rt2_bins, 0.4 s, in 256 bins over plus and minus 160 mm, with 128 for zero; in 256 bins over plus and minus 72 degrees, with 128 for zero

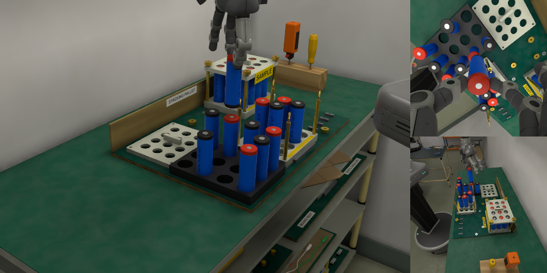R 500 247 290, 4 0 -100, 95 -30 4, 30, tips 0 -28 175, 30 95 176, 0 26 177, -30 100 174. Base. Camera -393 843 623, 77 -45 -45, -50 -87 2

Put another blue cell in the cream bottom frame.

0 115 78 128 128 128 62 228 128 128 128 128 128 128 128 128 128 128 127 128 128 128 128
